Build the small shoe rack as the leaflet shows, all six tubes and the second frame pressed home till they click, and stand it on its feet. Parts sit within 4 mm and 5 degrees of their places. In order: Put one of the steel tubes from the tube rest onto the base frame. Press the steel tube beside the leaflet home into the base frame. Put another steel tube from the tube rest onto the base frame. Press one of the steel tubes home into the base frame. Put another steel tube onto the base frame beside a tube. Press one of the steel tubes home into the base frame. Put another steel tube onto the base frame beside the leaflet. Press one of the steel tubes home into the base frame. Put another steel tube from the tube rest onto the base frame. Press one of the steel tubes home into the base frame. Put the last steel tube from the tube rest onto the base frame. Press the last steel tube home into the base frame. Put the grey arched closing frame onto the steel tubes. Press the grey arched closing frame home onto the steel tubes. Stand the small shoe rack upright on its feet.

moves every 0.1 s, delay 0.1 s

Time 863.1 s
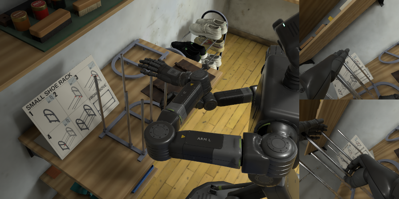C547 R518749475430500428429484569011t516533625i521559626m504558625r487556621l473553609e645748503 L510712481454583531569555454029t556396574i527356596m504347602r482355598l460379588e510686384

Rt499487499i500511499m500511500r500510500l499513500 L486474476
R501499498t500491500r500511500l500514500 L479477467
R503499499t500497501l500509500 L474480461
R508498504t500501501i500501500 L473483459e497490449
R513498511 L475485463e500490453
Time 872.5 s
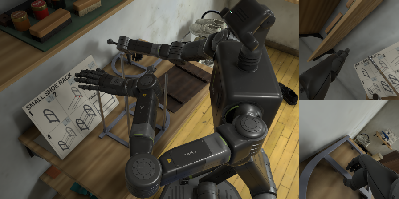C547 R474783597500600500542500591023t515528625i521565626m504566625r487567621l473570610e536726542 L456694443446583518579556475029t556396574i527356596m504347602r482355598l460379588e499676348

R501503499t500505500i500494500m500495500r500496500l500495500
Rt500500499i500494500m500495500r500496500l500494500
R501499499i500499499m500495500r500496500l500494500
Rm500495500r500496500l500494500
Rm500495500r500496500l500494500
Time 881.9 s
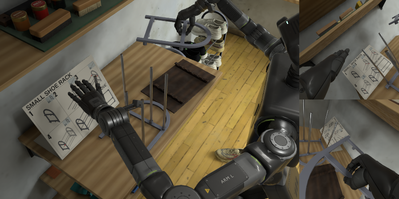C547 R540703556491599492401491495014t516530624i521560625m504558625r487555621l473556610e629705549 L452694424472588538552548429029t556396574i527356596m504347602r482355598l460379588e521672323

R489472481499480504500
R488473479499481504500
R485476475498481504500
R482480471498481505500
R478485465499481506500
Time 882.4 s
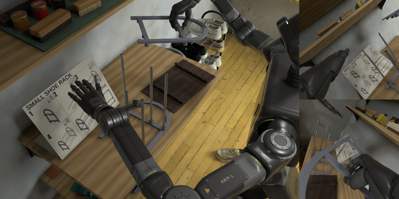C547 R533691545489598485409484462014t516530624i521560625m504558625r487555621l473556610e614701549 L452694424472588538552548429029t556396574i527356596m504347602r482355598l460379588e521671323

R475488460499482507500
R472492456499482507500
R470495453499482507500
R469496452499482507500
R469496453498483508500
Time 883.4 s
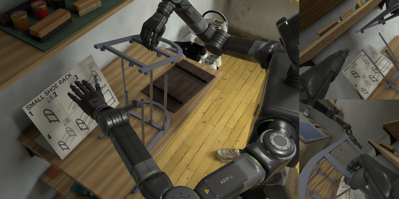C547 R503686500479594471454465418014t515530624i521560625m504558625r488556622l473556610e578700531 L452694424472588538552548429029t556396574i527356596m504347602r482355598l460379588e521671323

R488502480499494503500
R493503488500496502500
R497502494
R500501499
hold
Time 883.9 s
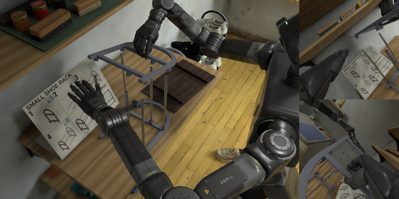C547 R497688491479593469463464415014t515530624i521560625m504558625r488556622l473556610e572700525 L452694424472588538552548429029t556396574i527356596m504347602r482355598l460379588e521671323

R502499501
hold
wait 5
R503499501 L503498502
hold
R502498501
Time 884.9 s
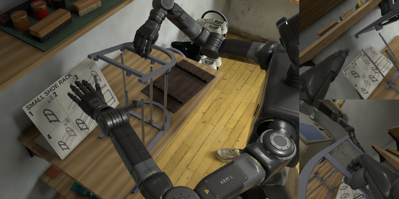C547 R497688492479593469463463415014t515530624i521560625m504558625r488556622l473556610e572701525 L452694424472588538552548429029t556396574i527356596m504347602r482355598l460379588e521671323

hold
Rt500519494m500495498
R502499500
R502501501499500500500
R501504501
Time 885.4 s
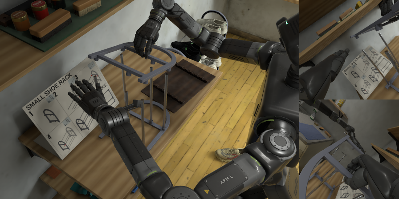C547 R498688492479593469463463415014t515530624i521560625m504558626r488556622l473556610e572701525 L452694424472588538552548429029t556396574i527356596m504347602r482355598l460379588e521671323

R501506500499501500500
R501507499 L501499501
R500506498499500501500
R499504497
R498502495
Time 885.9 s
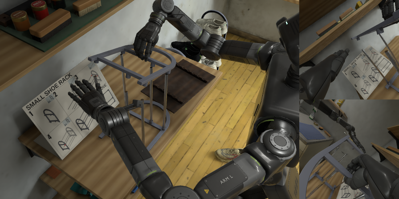C547 R497691491479592468462462415014t515530624i521560625m504558626r488556622l473556610e573703525 L452694424472588538552548429029t556396574i527356596m504347602r482355598l460379588e521671323

R497501494
R498500496501500499500
R499500497503500498500
R500499498506500496500
R500499497509500494500
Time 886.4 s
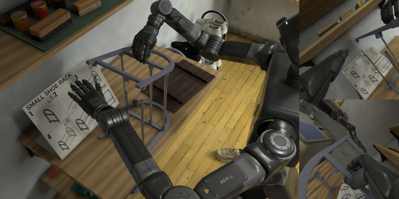C547 R496693489480593470462464415014t515530624i521560625m504558626r488556622l473556610e572703524 L452694424472588538552548429029t556396574i527356596m504347602r482355598l460379588e521671323

R500498497510500493500
R500498497511500493500 L502499501
R500498498511500493500 L504499507
R500499498511501494500 L507500515
R500501499509500495500 L511502525
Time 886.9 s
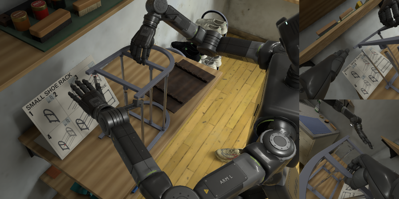C547 R495693488493599489459487410014t515530624i521560625m504558626r488556622l473556610e567693521 L453694426472588538552548429029t556396574i527356596m504347602r482355598l460379588e520671325

R501502500506500496500 L514503533
L515503537
R502501501501500499500 L514503537e488498524
L514503536499500500500
L515503535
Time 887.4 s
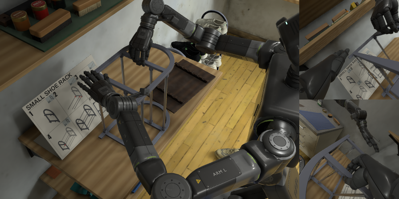C547 R495694488498600497458496409014t515530624i521560625m504558626r488556622l473556610e565691520 L458696441472588538552547429029t556396574i527356596m504347602r482355598l460379588e515671333

L515505533
L515507529
L515509524
L515509521
L512508516
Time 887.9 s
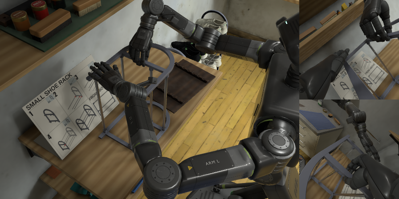C547 R495694488498600497458496409014t515530624i521560625m504558626r488556622l473556610e565691520 L465700456472588537552547429029t556396574i527356596m504347602r482355598l460379588e511673345

L509505511
L505503505
L503500502
hold
hold
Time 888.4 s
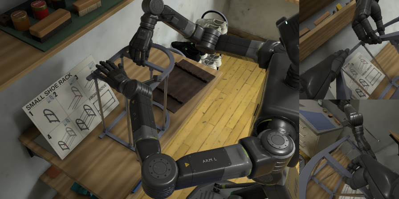C547 R495694488498600497458496409014t515530624i521560625m504558626r488556622l473556610e565691520 L468703462472588538552547429029t556396574i527356596m504347602r482355598l460379588e510676348

Rt501518494m500494497
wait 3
Rt501523492i499487495m500493497r500495498 L501503500
R502499500t503535485i499480492m501490496r501494497 L501507499
R502500499t504538482i499478491m501489495r501493497 L501512499e500503500
R501501499501500500500t504539481i499477490m501488494l500498500 L501514499
R501501499m501487494 L502515499
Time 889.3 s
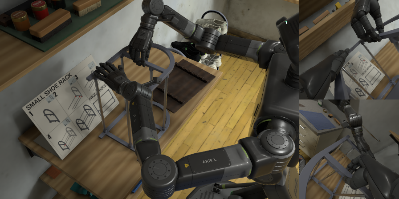C547 R495694488498600497458496409013t516531624i522560625m504558626r488555621l473556610e565691520 L468706461472588537552547429029t556396574i527356596m504347602r482355598l460379588e510677348

R501501499 L502515498
R501503500i502475489 L501512499m500501502
R501505500 L501514499500499499500m500501502
R501507500500501499500 L501515500m500501502r500501500
R501509500 L500516500t501500500r500501500
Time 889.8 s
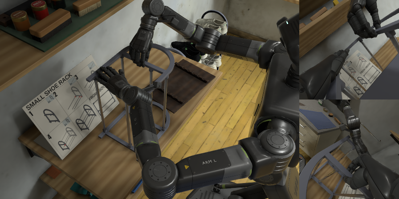C547 R495695488497600498458497409012t515531624i519560625m505558626r488555621l473554610e565691520 L468710461472588538552547429030t556396574i527356596m504346601r482354597l460379588e510680348

R501510500 L500516500r500502502
R501510500 L500516499500500501500t501501500r500501502
Lt499500500m500503504
Rt505540480i500477490r501495498 Lr500502503
Lr500503504
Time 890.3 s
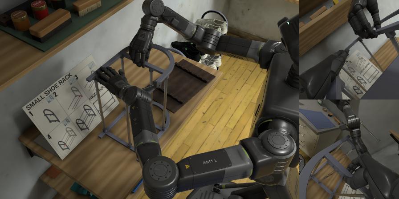C547 R495696488497600498458497409012t515531624i519559625m505558626r488555621l473554610e565692520 L468710461473589537553546429030t555396574i527356596m504345600r482353595l460379588e510679348

Lt499500500m500504505l500501500
R500499500500500500500 Lr500503503
Lm500504505r499502502
Lr499503503l499496495
Lm499505505r500504504
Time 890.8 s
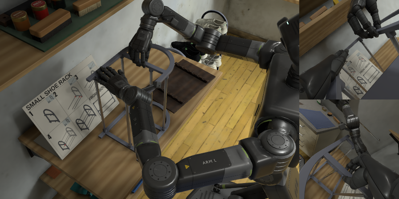C547 R494695488497600498457497410012t518531624i525559626m505557626r488555621l473554610e565691520 L468710461473589538553546429030t553395574i527356596m505345600r483354596l461382591e510679348

R501499500500500500500 Lt501500501m499506506r500504505
Lm499506505r500504505
Lt501500500m499505504
Lt503501500m500505505
R500499500500500500500 Lm500503504
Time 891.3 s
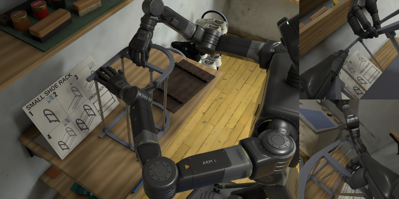C547 R494695488497600498457497410012t518531624i525559626m505557626r488555621l473554610e565691520 L468710461472588538552547429029t554396575i527356596m504346600r482354596l460380588e510680348

Lt503501500m500503503r500505505
Lt503501500m500504505
R501499500 Lt501501500m500505506
hold
R501502500t500524491i496487495m500493497r500497499 L500515499r500505506
R503507499500498499500t500502500i499499500m500499500r500499500 L501512499t501500500m500505506
R504510499500498498500t500499500i501501500m500501500r500501500l500501500 L501507499t503501500
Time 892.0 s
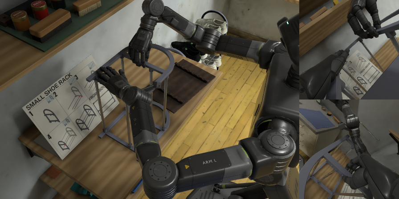C547 R494695488497600498457497410013t518531624i525559626m505557626r488555621l473554610e565691520 L468710461473588538552547429030t556397574i527356596m504346601r482355597l460379588e510680348

R503509499t501499500i502501500m500502500r500502500l500502500 L501500499t501500500m500506506r500506506
R502504500t501499500i501501500m500502500r500503500l500503500 L500491498t499499500
R502496500t500497500i500503500m500504500r500504500l500504500 L500483496t498499500m500505505
R502494500t498494500i498508500m500509500r500510500l500511500 L500477492t498499500m500504504
R502494499t498494500i498509500m499510500r500511500l500515500 L500476485m500497498r500497497
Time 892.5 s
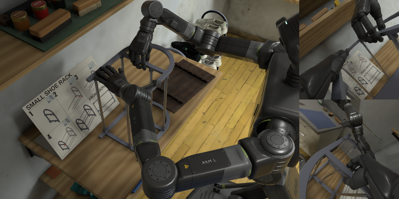C547 R495698488499600498458497409018t518528625i526562626m505560626r488558622l473557610e566693520 L467707460472588537552547429028t557397574i527356596m504351606r482360602l460379588e510678347

R502495499t498496500i497506500r500510500l499511500 L498481478m500495495r500495495
R502494499t498499500i497503500l500507499e499497499 L496486471e508489476
R501491500 L495489466e511490472
R501486502500500501500m500500499l500502500 L495489463t501500500
R502483506499500503500 L495490463
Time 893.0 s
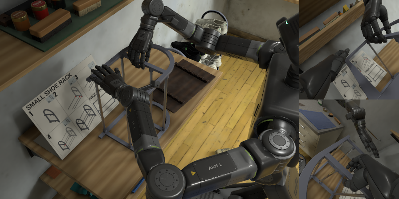C547 R495695488499600498458497409032t515523624i522571626m504570626r488571622l473572609e565691520 L466699448472588538552547429029t556396574i527356596m504347602r482355598l460379588e514672337

R503482514497500505500 L495490462t499500500
R503484523495500509500 L495490463t497499500
R503487533493500513500 L494490463
R503491540492501515500 L495491464t499499500
R503493544491501516500 L495490464
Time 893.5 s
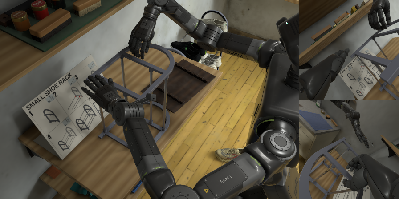C547 R495686498484598490459484410032t515523624i521571626m504570625r488571622l473573609e570691526 L462694427472588538552547429029t554396575i527356596m504347602r482355598l460379588e523671320

R504494544491501517500 L495490463
R505495541490501517500 L494490462
R506497536489502516500 L494490462t501500500e516498483
R506500531488504515500 L494490463t499500500
R508502527487505514500 L494490462
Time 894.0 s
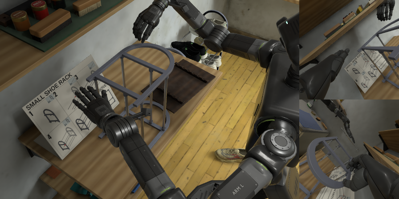C547 R495684517459588475465460415032t515523625i521571626m504570625r488571622l473573609e578697532 L459689410472588538552547429029t556396574i527356596m504347602r482355598l460379588e530671312

R509502523486505513500 L495490463
R510503520485504512500 L495491463
R511504518485505512500 L495491463
R513505515485505512500 L495491465l500501500
R516507511485504512500 L496491469
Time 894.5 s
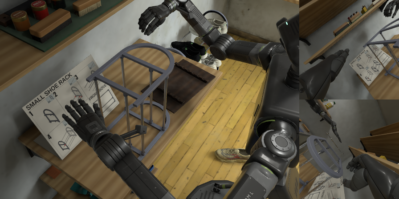C547 R498685528438567460471432432032t515523625i521571626m504570625r488571622l473573609e587710533 L456685390472588538552547429029t555396574i527356596m504347602r482355598l460379588e538672305

R518508507485504512500 L497493475
R520509504484504511500 L498495484l499496495
R523510500484503511500 L499497490
R527512496485502512500
R532514490486501513500e523538470
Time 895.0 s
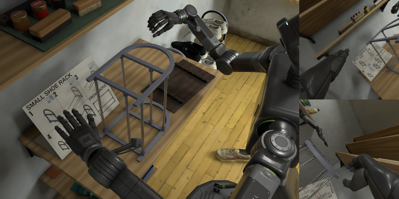C547 R507688531423540450482412456032t515523625i521571626m504570625r488571622l473573609e596728526 L454682379472588538552547429029t555396574i527356596m504347602r482355598l460380589e541673302

R537516484486500514500e525539463
R537515480487499514500
R533515477489498513500
R525513477492498510500
R514509481495498507500e510514476
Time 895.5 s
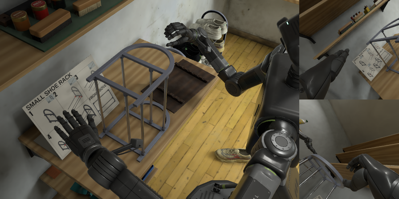C547 R524694523417509445504402478032t515523625i521571626m504570625r488571622l473573609e607747508 L454682378472588538552547429029t555396574i527356596m504347602r482355598l460380588e541673302

R505505487497499505500e508507488
R498502492e505502498
R497501496e503500502
hold
L501499501
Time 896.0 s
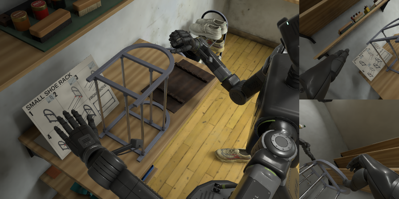C547 R526697516417500444512402483032t515523625i521571626m504570625r488571622l473573609e611750501 L454682378472588538552547429029t555396574i527356596m504347602r482355598l460380588e541673302

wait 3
R500499501 Ll500498497
L500499501
R500500501
hold
hold
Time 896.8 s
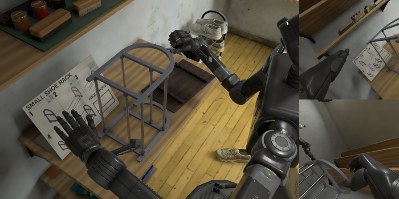C547 R526697516417500444512402483032t515523625i521571626m504570625r488571622l473573609e611750501 L454682378472588538552547429029t555396574i527356596m504347602r482355598l461380588e541673302

hold
R498499499
R495499496
R490499492
R487499490t500503500i500495499m500498500r500497500l500498500e497499499
R487499490500500499500t500506500i500493499m500496500r500495500l500495500e498499502
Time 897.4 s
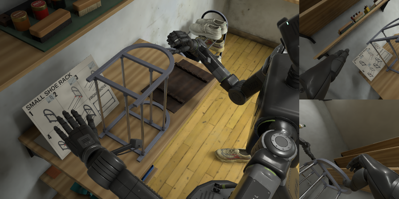C547 R524697514417500444512402483032t515523625i521571626m504570625r488571622l473573609e609750501 L454682378472588538552547429029t555396574i527356596m504347602r482355598l461380588e541673302

R489499492r500495500e500498504
R492499495t500505500i500496500m500496500r500495500l500495500e500499502
R495499497t500504500i500496500m500496500r500495500l500495500e499499501
Rt500504500i500496500m500496500r500495500l500495500
Rt500505500i500496500m500496500r500495500l500494500
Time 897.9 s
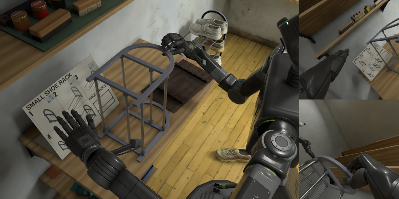C547 R518697510417501444511402483018t515530625i521563625m504564625r488564622l473566609e609750502 L454682378472588538552547429029t555396574i527356596m504347602r482355598l461379588e541673302

Rt500505500i500501500m500496500r500495500l500494500
Rt500505500m500496500r500495500l500494500
Rt500505500m500495500r500495500l500494500
Rt500499500m500495500r500495500l500494500
Rt501509497i499495499m500498499r499500500l500501500
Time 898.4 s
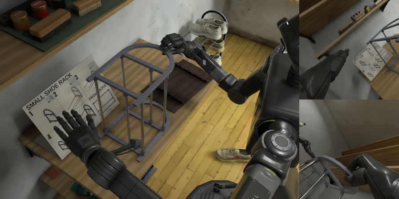C547 R518697510417501444511402483010t515536625i521563625m504559625r488556622l472557610e609750502 L454682378472588538552547429029t555396574i527356596m504347602r482355598l461379588e541673302

Rt503528487i499486495m500494496r500500499
Rt506542476i499478491m500490494r500501499
Rt506543473i499477490m501488494r501496498
Rm501487494r501493497
Ri499476489l500499500
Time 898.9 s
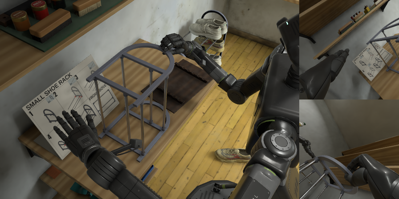C547 R518697510417501444511402483005t516539624i521561625m504558625r488556621l473558610e608750502 L454682378472588538552547429029t555396574i527356596m504347602r482355598l461379588e541673302

hold
Rm501487493
hold
R502497501
hold
hold
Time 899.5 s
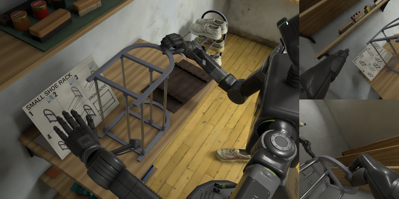C547 R518697510418501443511402483005t515539623i516560624m504558625r488555621l473557610e608750502 L454682378472588538552547429029t555396574i527356596m504347602r482355598l461379588e541673302

hold
R502496501t505541474
R501491501501500499500 Ll500501500
R500482500504500497500
R500474500507500495500
R500467500509500493500 Ll499496495
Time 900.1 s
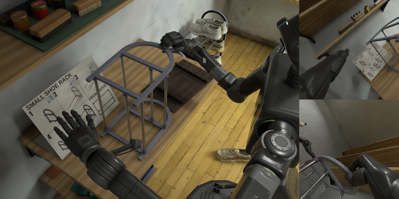C547 R517694510418504443509402480005t515539623i516560624m504558625r488555621l473557610e608748504 L454682378472588538552547429029t555396574i527356596m504347602r482355598l461381590e541673302

R499462500511500492500
R499461499512501491500
R498463498513501491500
R497466497513500491500t504541475i503476489e495464539
R497469496513500491500
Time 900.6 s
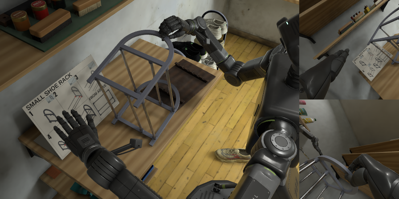C547 R516677509420527447496408460005t515539624i516560624m504558625r488555621l473557610e605736522 L454682378472588538552547429029t555396574i527356596m504347602r482355598l461380588e541673302

R496474495513500491500
R495477493513500491500t501542474i498479490r500495498
R494480492513500491500
R493482491513501492500i495480492
R493485490512501492500i493482493r501494497
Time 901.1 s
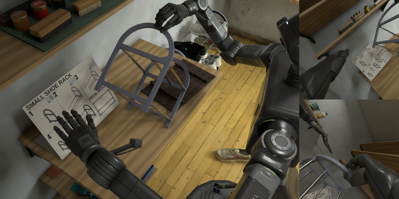C547 R513666506427551456482422440005t519538624i527559625m505557624r487555621l473557610e600717537 L454682378472588538552547429029t555396574i527356596m504347602r482355598l461380588e541673302

R495487490510500494500
R496490492507500496500t501541475i498479490m500486493r502490496
R498493494505500498500i499476489r501493497
R500496497t499539476i499474488r501495498
R502497499500500500500i502472487r501497499
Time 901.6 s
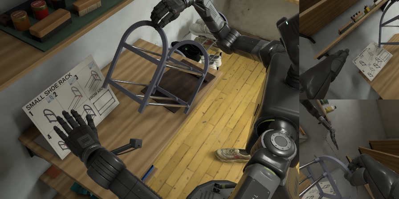C547 R509662502433566466474436428004t518541623i518562626m503557625r488553620l473557610e593705540 L454682378472588538552547429029t555396574i527356596m504347602r482355598l461379588e541673302

Rt498538476i503471486
hold
Rt496538476i500472487r500499500
hold
Rt496539476i499474488
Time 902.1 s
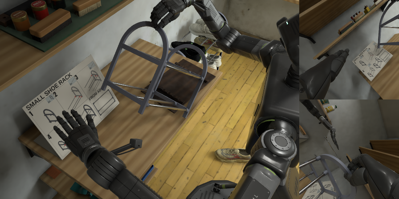C547 R509662502433566466474436428004t519540623i520562625m503557624r488553621l473557610e593704540 L454682378472588538552547429029t555396574i527356596m504347602r482355598l461379588e541673302

hold
hold
R502498499t496541474i498477489r500498499
hold
hold
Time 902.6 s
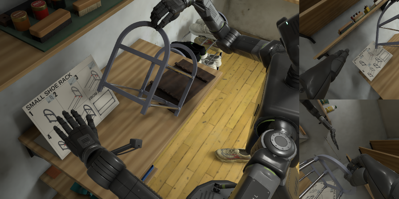C547 R509662501433566466474436428005t517539624i520560625m503557625r488554621l473557610e593704540 L454682378472588538552547429029t555396574i527356596m504347602r482355598l461379588e541673302

Rt498540475i504474487r501496498
hold
hold
Rt495540475i500474488
Ri499476489r500496498 Ll500501500
